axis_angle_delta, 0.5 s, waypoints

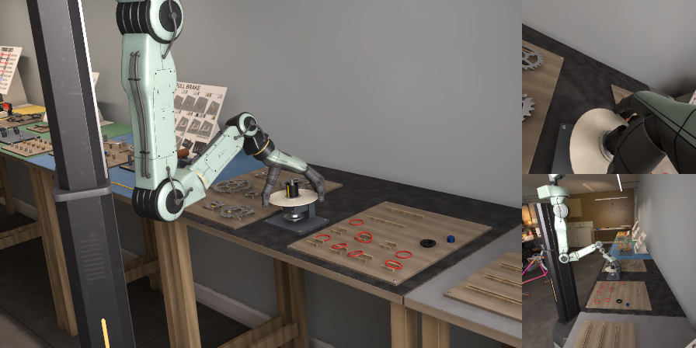R 428 196 67, 3 0 -100, 100 -4 3, 115, tips 20 -21 143, 28 134 144, 5 132 145, -16 127 145. Base. Camera -66 -1510 691, 22 93 -29, 96 -26 -8

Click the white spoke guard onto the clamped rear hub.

position: 0.0 0.0 -0.1; thumb: 0.0 2.9 0.5; index: -0.1 -2.2 0.6; middle: 0.0 -0.8 0.1; ring: 0.0 -0.4 0.1
